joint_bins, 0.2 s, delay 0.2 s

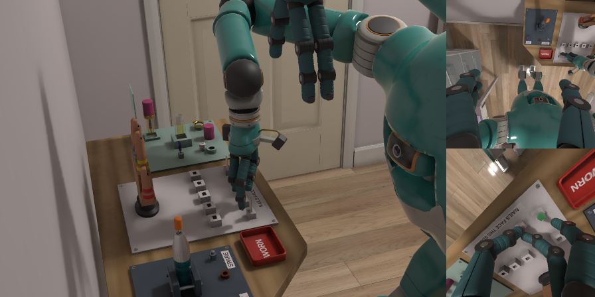R joints 112 75 -80 131 94 -81 29, 398 -174 833, 0 0 -100, 62 79 0, 19, tips 0 -4 143, 12 57 147, -12 7 145. L joints 163 64 -86 85 -48 114 -26, 417 139 1208, 0 0 -100, 0 -100 0, 126, tips 0 75 145, 12 -74 147, -12 -74 147. Torso joints 366. Base. Camera 668 794 1484, -20 -85 -49, -97 25 -5

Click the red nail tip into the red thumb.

135 127 134 121 137 120 121 8 128 128 128 128 128 128 128 128 128 128 128 128 128 128 128 128 255 128 128 128 128 128 128 128 128 128 128 128 128 128
